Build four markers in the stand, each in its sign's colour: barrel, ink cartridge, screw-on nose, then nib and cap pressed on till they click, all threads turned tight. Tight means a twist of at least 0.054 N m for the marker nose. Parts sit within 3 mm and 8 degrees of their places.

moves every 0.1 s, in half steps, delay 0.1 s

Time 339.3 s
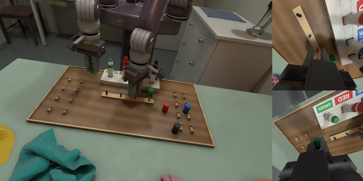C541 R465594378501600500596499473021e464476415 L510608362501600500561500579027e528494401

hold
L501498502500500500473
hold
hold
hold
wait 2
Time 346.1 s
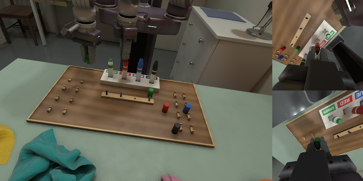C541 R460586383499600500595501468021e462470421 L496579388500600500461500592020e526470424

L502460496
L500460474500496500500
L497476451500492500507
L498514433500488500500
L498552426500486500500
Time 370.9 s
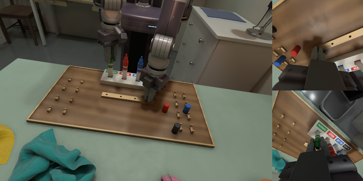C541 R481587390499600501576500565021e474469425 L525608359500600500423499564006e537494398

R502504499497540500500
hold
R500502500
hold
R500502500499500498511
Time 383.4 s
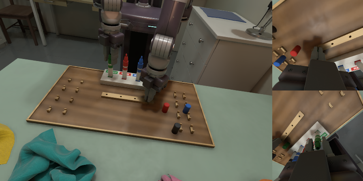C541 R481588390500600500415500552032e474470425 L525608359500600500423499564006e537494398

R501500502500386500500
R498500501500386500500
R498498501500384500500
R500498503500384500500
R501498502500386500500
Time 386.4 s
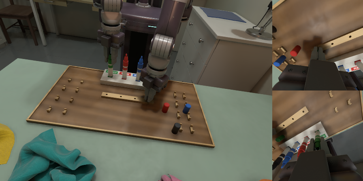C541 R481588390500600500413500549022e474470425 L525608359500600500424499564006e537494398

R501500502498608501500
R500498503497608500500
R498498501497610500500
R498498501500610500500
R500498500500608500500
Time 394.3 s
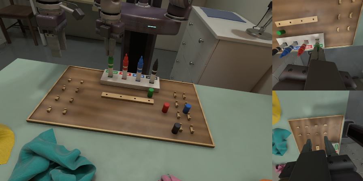C541 R439571369499600499497500600045e452469422 L481579388500600500407500536006e518474425

hold
hold
hold
hold
L502498503
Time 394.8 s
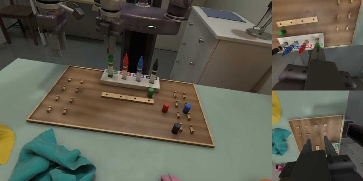C541 R439571369499600499497501600045e452469422 L481577388500600500407500536006e518473425

hold
hold
L501508502
L501516502
L502510503
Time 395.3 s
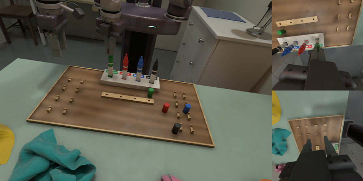C541 R439571369499600499497501600045e452469422 L481579388500600500407500536006e518473425

L502500503500500500515
hold
L501498502
hold
L501496502498504501522
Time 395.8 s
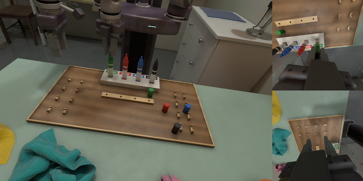C541 R439571369499600499497501600045e452469422 L481579389500600500407500536021e518474425

L503476500498522501500
L510452497500548500500
L531436491500574500500
L555434482500596500500
L579456471499606498500
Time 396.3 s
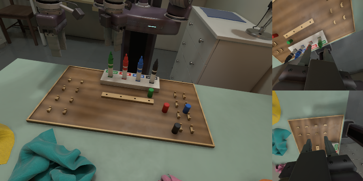C541 R439571369499600499497501600045e452469422 L485569387499600500431500573043e522469427

L596488463499610498500
L598520463499610498500
L594540464499610498500
L588556466499610498500
L582568471499610498500
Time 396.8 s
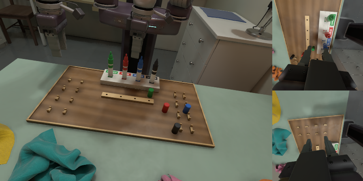C541 R439571369499600499497501600045e452469422 L510571377499600500528500596043e534465423

L574576475498610497500
L565582477496610498500
L552582482497600500500
L537576489499586498500
L521556494499562498500
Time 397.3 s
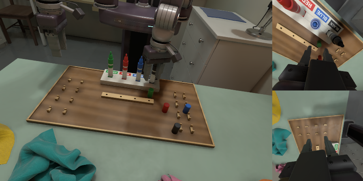C541 R439571369499600499497501600045e452469422 L527592371499600501596500529043e539476410

L509536498497538500500
L504516502497518500500
L502504503
hold
hold
hold
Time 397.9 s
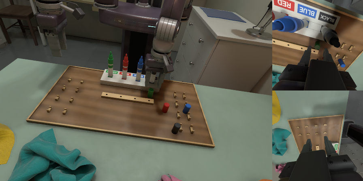C541 R439571369499600499497501600045e452469422 L528599370500600500600500503043e539482406

L500516503500500500500
L500532503
L501538502
L501538502
L501532502
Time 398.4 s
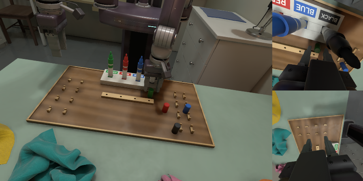C541 R439571369499600499497501600045e452469422 L528606370500600501600500503043e538487404

L501522502
L501510502
hold
hold
L500498503500500500460
L501498502500500500460
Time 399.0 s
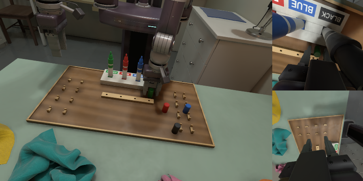C541 R439571369499600499497501600045e452469422 L528610370500600500600500503043e538491402

L501498502500500500460
L501498502500500500490
L501498502500500500490
L501498502500500500490
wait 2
L500474503500498500500
L497446502500490500500
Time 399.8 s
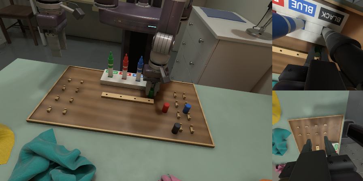C541 R439571369499600499497501600045e452469422 L529610370500600501600500503022e538491402

L486420508500458500500
L473406514500422500500
L458404521500404503500
L443410524499398506500
L427416530501400512500
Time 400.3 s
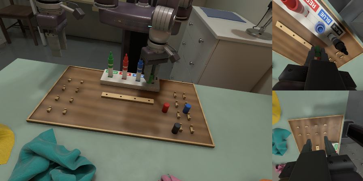C541 R439571369499600499497501600045e452469422 L523590373499600499586501552022e538475412

L412424536501404517500
L398438542502406522500
L394452543506408523500
L401470539509418524500
L416484535509432521500
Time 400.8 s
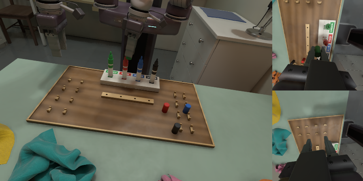C541 R439571370499600499497501600045e452469422 L498571382487599494511508599022e533465427

L439492525510452515500
L462496517506472511500
L483498508502486506500
hold
hold
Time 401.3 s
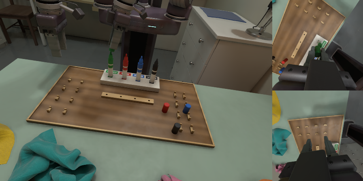C541 R439571369499600499497501600045e452469422 L484569387479597493471501596022e529464430

L501498502
hold
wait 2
L498502514
L496508524501500502500
L496518518
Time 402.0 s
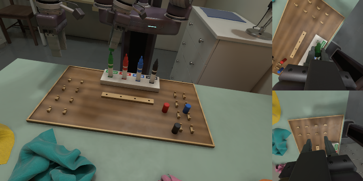C541 R439571369499600499497501600045e452469422 L483570389478597493470500595022e529464430

L502526509
L505528503
L504524502
L504516502
L501508502
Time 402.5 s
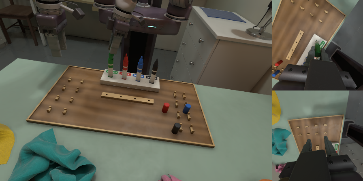C541 R439571369499600499497501600045e452469422 L483577391478597493470500595022e527467429

L497502500
L494500499
L494502499502500496500
L496502501503500490500
L498504501506502478500
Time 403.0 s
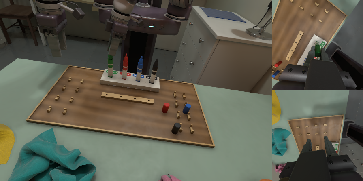C541 R439571369499600499497501600045e452469422 L482578390480598494470500595022e525469428

L501504502509502470500
L501502502506500478500
L501500502
hold
hold
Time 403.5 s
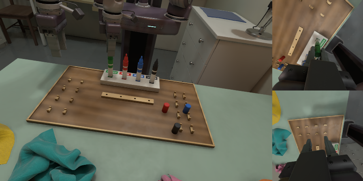C541 R439571369499600499497501600045e452469422 L481579390497600499471500596022e519472426

hold
hold
L502502503502500496500
L504504502502500493500
L503510500501500494500
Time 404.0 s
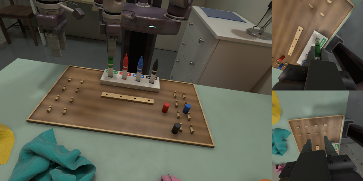C541 R439571369499600499497501600045e452469422 L482580390498600500471500596022e519472425

L502516503
L502516503
L504522505
hold
L505518503
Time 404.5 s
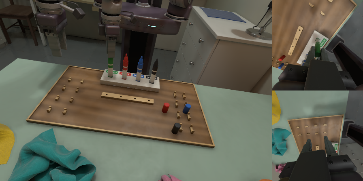C541 R439571370499600499497501600045e452469422 L481581390500600499471501596022e517473425

L504508502
L504498502
L502490503
L502482503
L504484505
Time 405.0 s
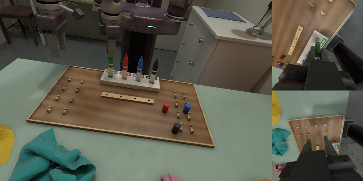C541 R439571369499600499497501600045e452469422 L482579390500600500471500596022e518473425

hold
hold
hold
hold
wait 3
L504498502
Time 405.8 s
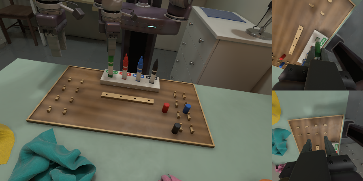C541 R439571369499600499497501600045e452469422 L482578390500600500471500596022e518472426

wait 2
L504508502
L504516502
L502512503
L502504503502500499514
L504500502
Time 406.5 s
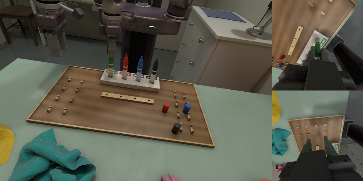C541 R439571369499600499497501600045e452469422 L482580390499600500471500596022e518473425

hold
hold
L501494502500498500507
L501472502498494501500
L501442502498490501500
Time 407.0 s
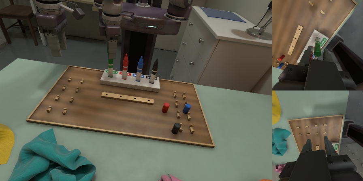C541 R439571369499600499497501600045e452469422 L482580390500600500471500596043e518473425

L504410502500484500500
L507388499502480499500
L520396490502480499500
L538424478500480500500
L560474463500480500500
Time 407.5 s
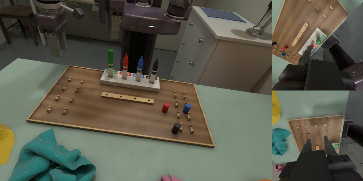C541 R439571370499600499497501600045e452469422 L484557389500600500457500590043e526462431

L577520449502480499500
L585552443502478499500
L588570444499476498500
L588576444499476498500
L586578445499476498500
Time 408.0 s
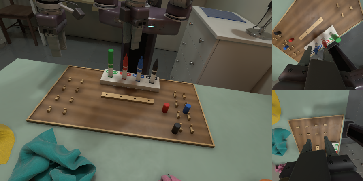C541 R439571369499600499497501600045e452469422 L503563376500600501439499579043e533464424

L588578444497476500500
L588578444497476500500
L588578444499476498500
L586578445499476498500
L579570451497478500500
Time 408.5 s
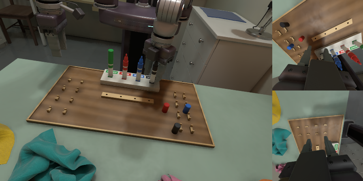C541 R439571369499600499497501600045e452469422 L527585360499600501423499563043e541477407

L566560458497482500500
L548542470496488498500
L531526481498492497500
L515512493499496498500
hold
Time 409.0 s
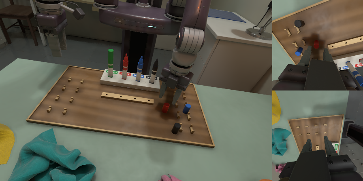C541 R439571369499600499497501600045e452469422 L542599350500600501414499551043e548489397

hold
hold
L500498500
hold
hold
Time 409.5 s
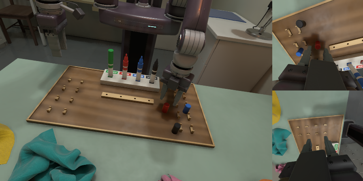C541 R439571369499600499497501600045e452469422 L543599350500600500414500551043e548489396

hold
hold
hold
L498498501
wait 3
L500514503
L498530501
